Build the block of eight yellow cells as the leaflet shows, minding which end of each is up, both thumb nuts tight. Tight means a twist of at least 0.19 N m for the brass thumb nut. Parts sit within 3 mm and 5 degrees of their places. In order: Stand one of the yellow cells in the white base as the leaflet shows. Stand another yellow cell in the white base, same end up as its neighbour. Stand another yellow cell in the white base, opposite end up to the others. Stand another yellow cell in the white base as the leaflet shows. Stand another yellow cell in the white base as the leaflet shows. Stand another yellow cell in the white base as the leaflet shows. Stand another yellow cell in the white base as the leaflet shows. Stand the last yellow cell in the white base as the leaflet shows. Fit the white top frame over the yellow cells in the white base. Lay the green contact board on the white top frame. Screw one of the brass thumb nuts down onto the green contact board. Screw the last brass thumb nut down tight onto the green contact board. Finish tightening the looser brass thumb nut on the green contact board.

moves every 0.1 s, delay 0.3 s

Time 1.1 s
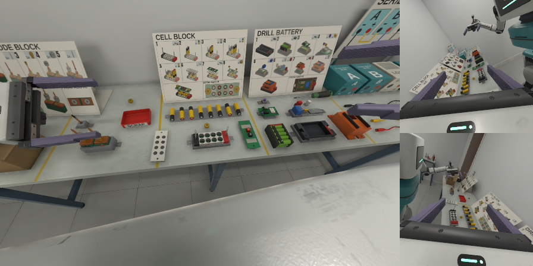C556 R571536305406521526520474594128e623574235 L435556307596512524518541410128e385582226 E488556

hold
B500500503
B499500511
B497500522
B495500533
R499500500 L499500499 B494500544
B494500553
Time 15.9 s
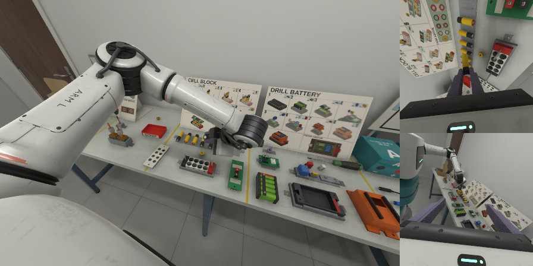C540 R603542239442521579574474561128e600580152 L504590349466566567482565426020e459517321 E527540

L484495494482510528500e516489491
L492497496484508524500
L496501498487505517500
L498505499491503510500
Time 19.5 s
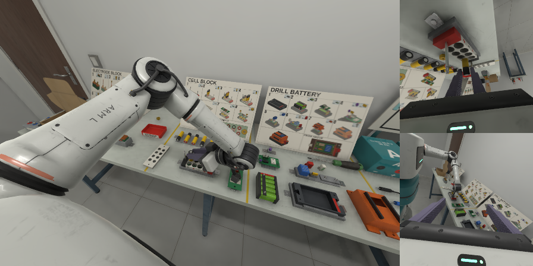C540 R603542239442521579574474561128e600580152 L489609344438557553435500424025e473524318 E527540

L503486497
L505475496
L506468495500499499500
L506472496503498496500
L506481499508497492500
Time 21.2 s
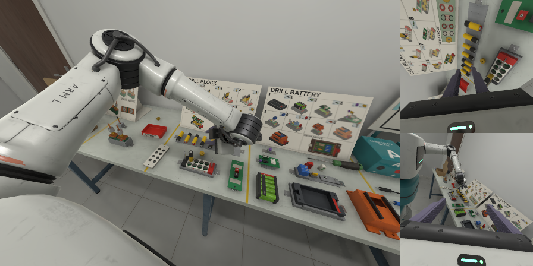C540 R603542239442521579574474561128e600580152 L509593354476570568508571430034e459513320 E527540

L516505510497482469500
L512511506495482470503
L507522502493482472500
L504531500492482474500e480523504
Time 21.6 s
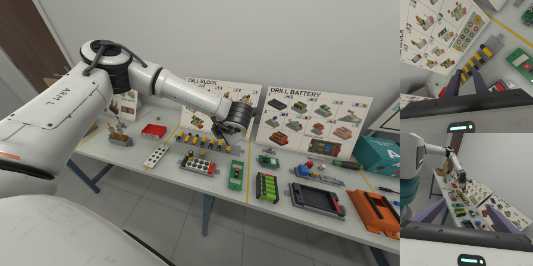C540 R603542239442521579574474561128e600580152 L518593360495575566557556440034e451517322 E527540

L503534499493485478500
L502532498494488484500
L501524499495492490500
L500515500497496495500
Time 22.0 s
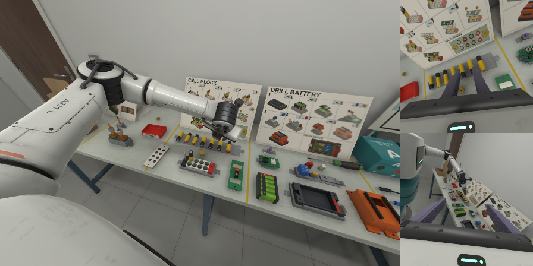C540 R603542239442521579574474561128e600580152 L522603362512581558591515460037e441529325 E527540

hold
L500502500
L500500500
hold
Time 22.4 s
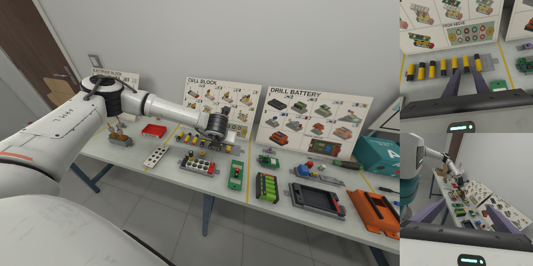C540 R603542239442521579574474561128e600580152 L523613361517582554595500469037e439535325 E527540

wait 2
L500502501
L501505502
L502511504
L502515506
L502517506
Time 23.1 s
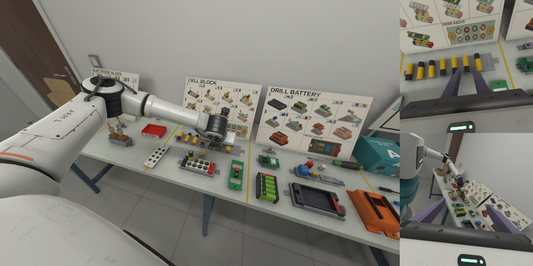C540 R603542239442521579574474561128e600580152 L523613362517582555595500469037e439535325 E527540

L502515506
L502512505
L501507503
L500503501
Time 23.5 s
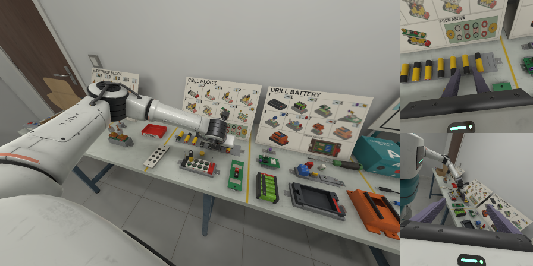C540 R603542239442521579574474561128e600580152 L524620364517582554595500469037e441539325 E527540

L500501500
L500500500500500500463
hold
hold
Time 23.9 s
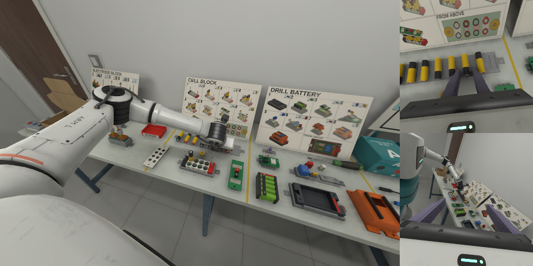C540 R603542239442521579574474561128e600580152 L524622365517582554595500469037e442540325 E527540

hold
hold
hold
L500493500e498494500
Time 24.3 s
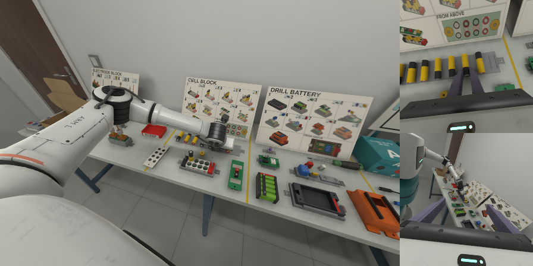C540 R603542239442521579574474561128e600580152 L524622365517582554595500469020e442540325 E527540

Re499498500 L500485500e498489500
Re501500500 L500471500501502501500e497482500
L499461501502504504500
L499458501504508508500
L499464500506513513500
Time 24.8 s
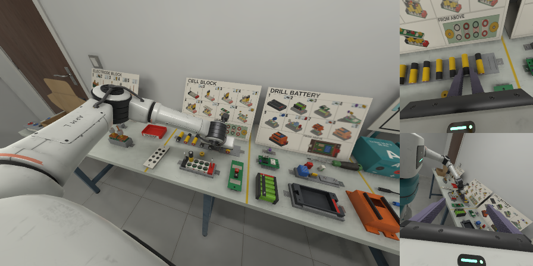C540 R603543239442521579574474562128e600581152 L524619365518582554595501469020e441536325 E527540

L498476499508518518500
L495486498509521522500
L490492494509522524500e509482497
L485493489509522525500
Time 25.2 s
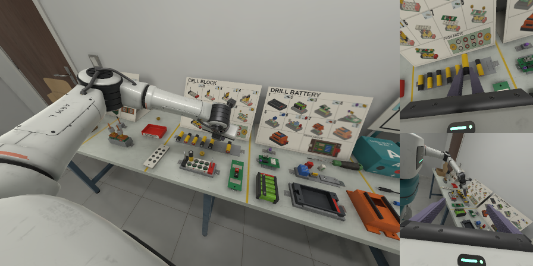C540 R603542239442521579574474561128e600580152 L524603365515581557590513458020e441528325 E527540

L480492485507521527500
L477492482506521528500
L476491481505520529500
L476491480504520529500
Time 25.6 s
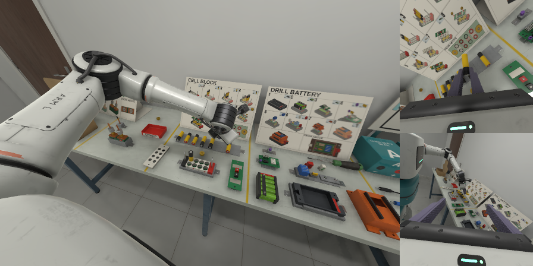C540 R603542239442521579574474561128e600580152 L519598363507576564561548437020e444521324 E527540

L476491480502519530500e509478492
L475491480501519531500
L475491480500518532500
L476491480499517532500
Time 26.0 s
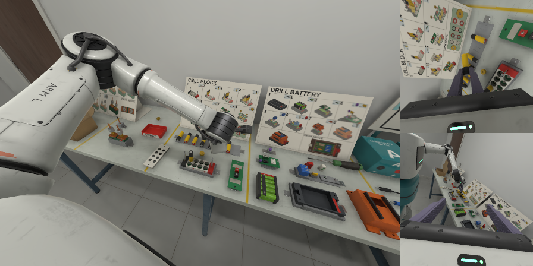C540 R603542239442521579574474561128e600580152 L509594354497571570512570430020e445513322 E527540

L476491481497517532500
L476491481496516532500
L479493483494516533500
L484494487493515532500
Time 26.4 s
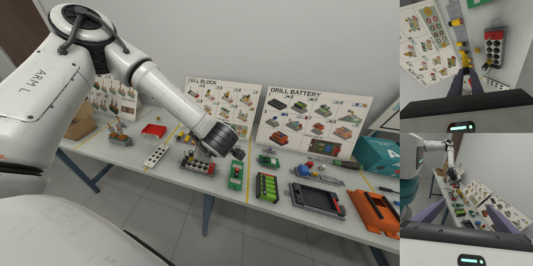C540 R603542239442521579574474561128e600580152 L497590345482565574454560435020e451502317 E527540

L490496492493512528500
L494498496494510524500
L498501499495507517500
L499505500496505510500
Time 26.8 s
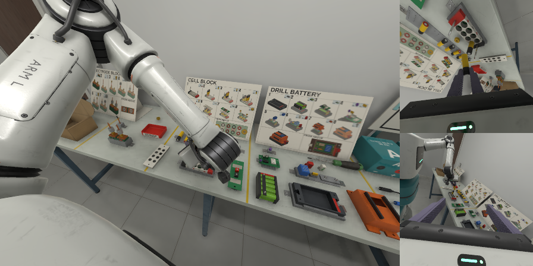C540 R603542239442521579574474561128e600580152 L489586338470560574419524447020e458498314 E527540

L500514500498502505500e511506501
L500523500
L500529500
L501531500
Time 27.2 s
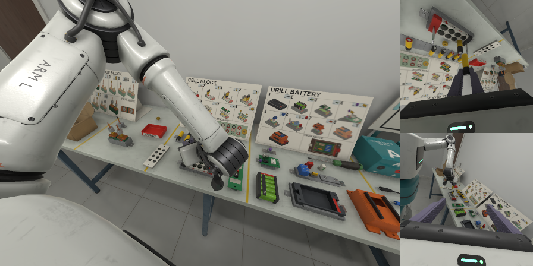C540 R603542239442521579574474561128e600580152 L487588338463558573411501454020e463500313 E527540

L500524500
L500514500
L500506500
L500502499
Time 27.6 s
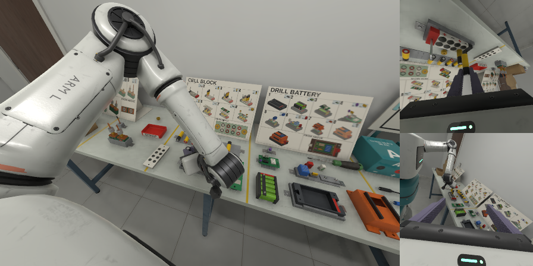C540 R603542239442521579574474561128e600580152 L487601337462557573411500454020e469508315 E527540

hold
hold
hold
hold
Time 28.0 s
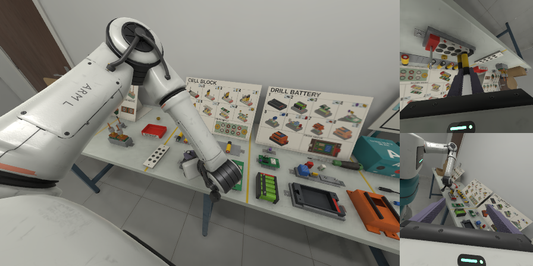C540 R603542239442521579574474561128e600580152 L487603337463557573411500454020e469509316 E527540

L500500500
L500501500
L500504500
L500508500
L500511500
L500513500500501500500
L500510500
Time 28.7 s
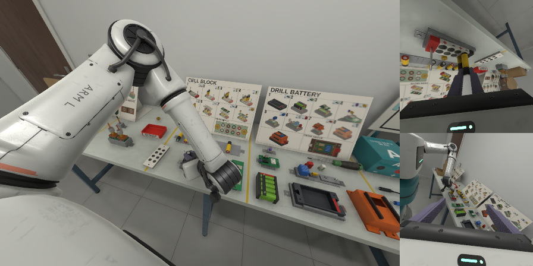C540 R603542239442521579574474561128e600580152 L487605337463557573411500454020e470511316 E527540

L500506500
hold
hold
hold
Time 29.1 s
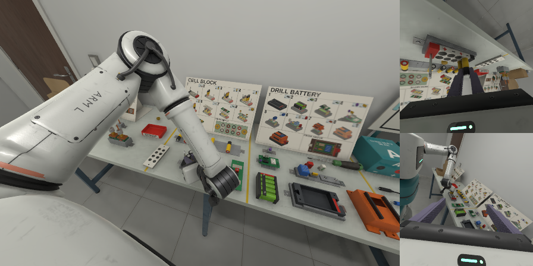C540 R603542239442521579574474561128e600580152 L487609337463557573411500455020e471514316 E527540

L500500500500500500510
L500500500500500500505
hold
hold
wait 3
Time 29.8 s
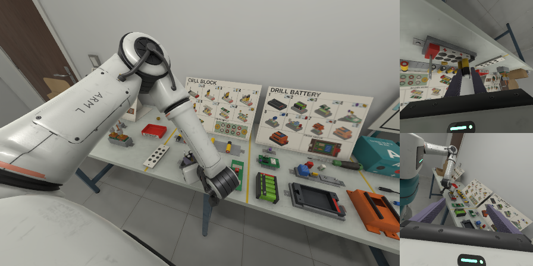C540 R603542239442521579574474561128e600580152 L487609338463557573411500455025e471514316 E527540

hold
L501494499
L502486497
L503476495
L503469493500499499500
L503472493502498496500
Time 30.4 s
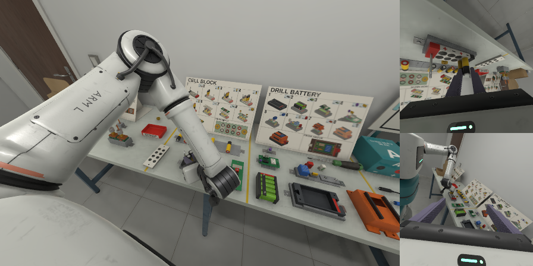C540 R603542239442521579574474561128e600580152 L488607337463557573411500455025e471513316 E527540

L503481496503496491500
L503491499505493485500
L505497502506490479500
L511500506507487473500
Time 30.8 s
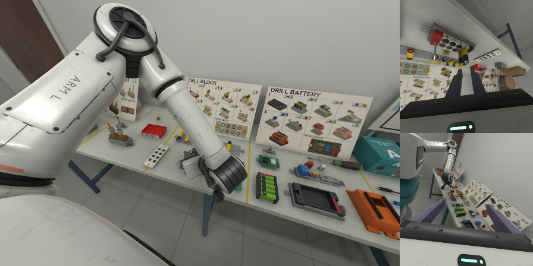C540 R603542239442521579574474561128e600580152 L489595334465558573412508452025e466504314 E527540

L519500510507485468503
L525500514506484467500
L530499517505483467505
L533498519503482468500e491507505
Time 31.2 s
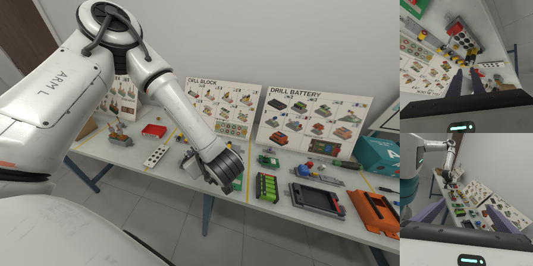C540 R603542239442521579574474561128e600580152 L494594337475563574433544440025e460505316 E527540

L534498519502482468500e492508505
L533498519501482468500e492511506
L532499518499481469504e493513506
L533498519497481469500e495513505
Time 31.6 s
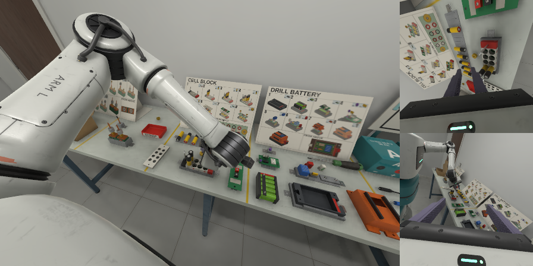C540 R603542239442521579574474561128e600580152 L508594345488568572480569431030e456509319 E527540

L533498518497480470500
L531498517496479471500
L529499515494479472500
L522504512493479472500
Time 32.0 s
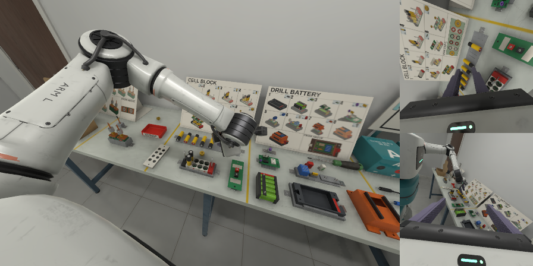C540 R603542239442521579574474561128e600580152 L522593353500574568534564431034e455514321 E527540

L515512507493478473503
L508523503492478475500
L504531500491480478500
L502534499492483482500
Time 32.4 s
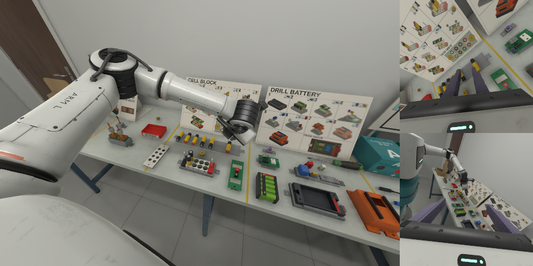C540 R603542239442521579574474561128e600580152 L532595358510578561576534445034e453522323 E527540

L501531499494486486500e495520502
L500523499497491492500
L500514499498496496500
L501507499
